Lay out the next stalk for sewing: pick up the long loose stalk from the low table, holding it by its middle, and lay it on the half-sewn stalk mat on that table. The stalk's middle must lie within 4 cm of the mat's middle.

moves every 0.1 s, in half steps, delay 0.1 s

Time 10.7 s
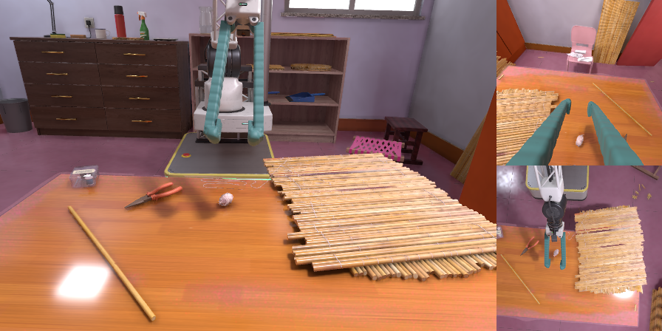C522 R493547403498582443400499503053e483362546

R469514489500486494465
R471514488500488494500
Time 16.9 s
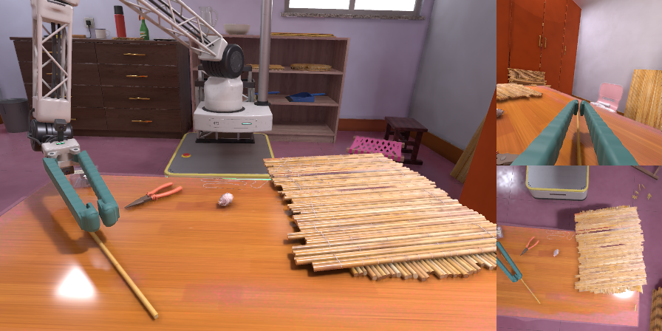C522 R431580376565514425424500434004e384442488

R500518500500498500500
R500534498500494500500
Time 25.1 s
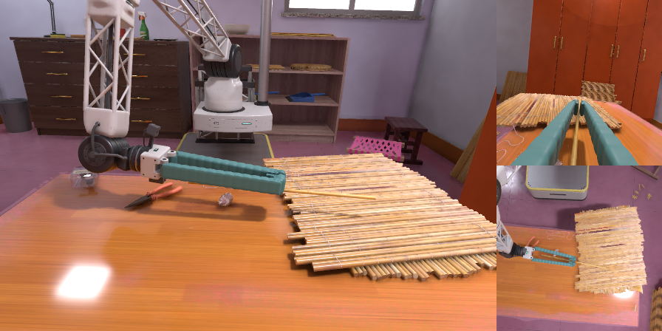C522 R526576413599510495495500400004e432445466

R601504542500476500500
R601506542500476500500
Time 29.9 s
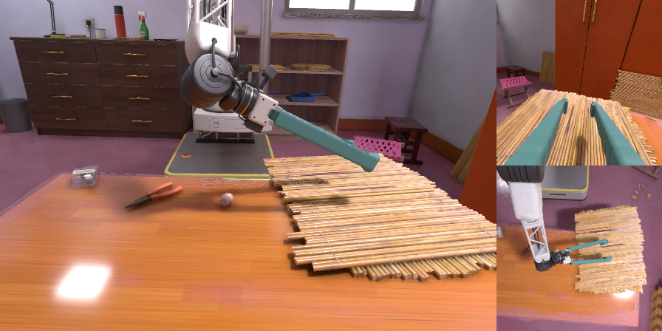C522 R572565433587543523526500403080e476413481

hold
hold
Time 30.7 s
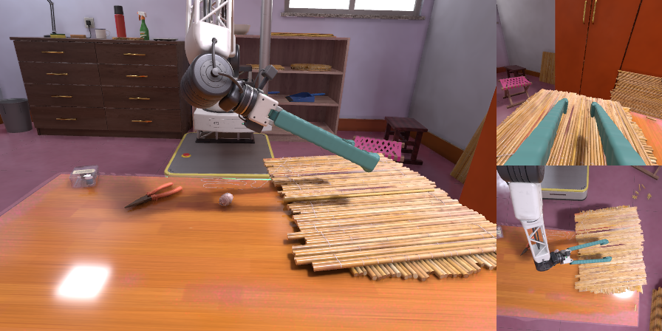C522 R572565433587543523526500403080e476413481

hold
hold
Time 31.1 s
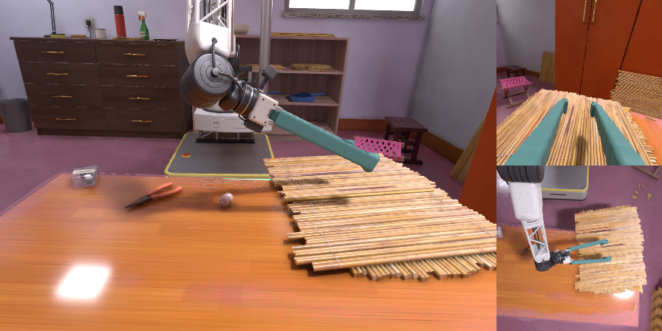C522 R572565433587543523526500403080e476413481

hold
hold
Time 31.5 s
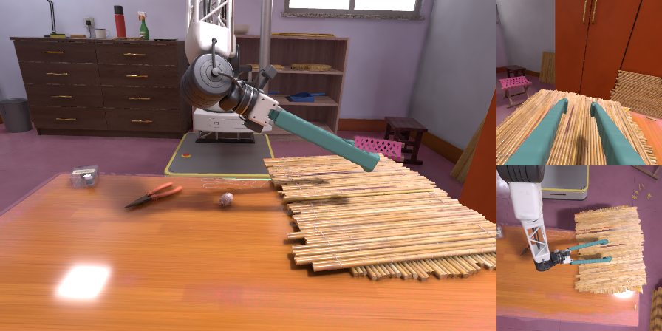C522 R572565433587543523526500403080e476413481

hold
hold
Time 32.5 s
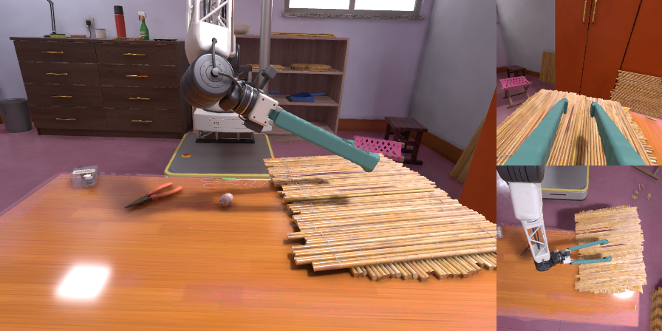C522 R572565433587543523526500403080e476413481

hold
hold
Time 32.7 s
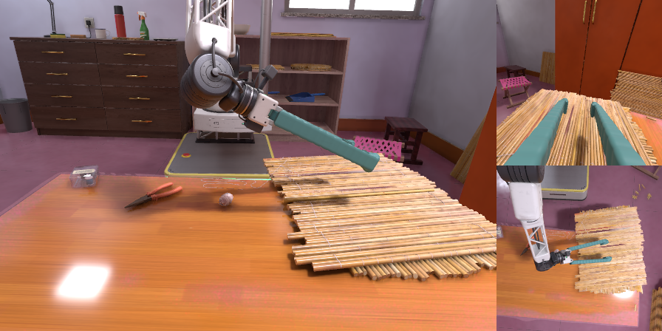C522 R572565433587543523526500403080e476413481

hold
hold
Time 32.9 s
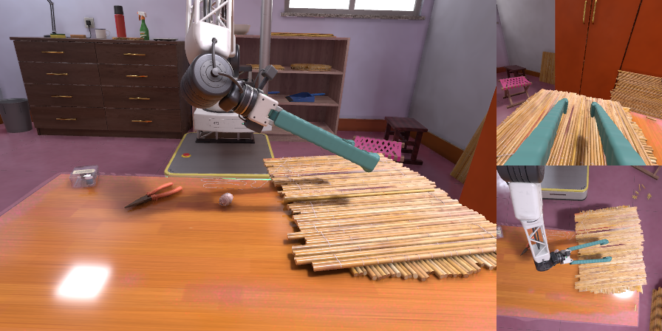C522 R572565433587543523526500403080e476413481

hold
hold
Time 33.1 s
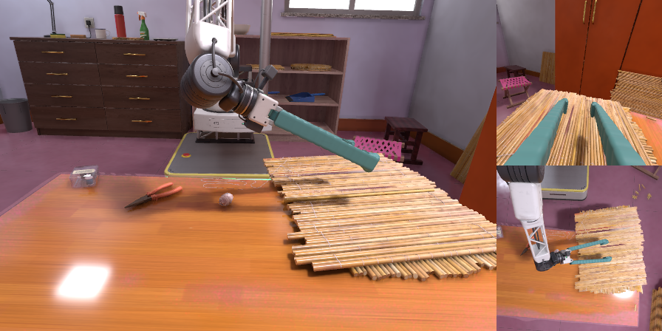C522 R572565433587543523526500403080e476413481

done
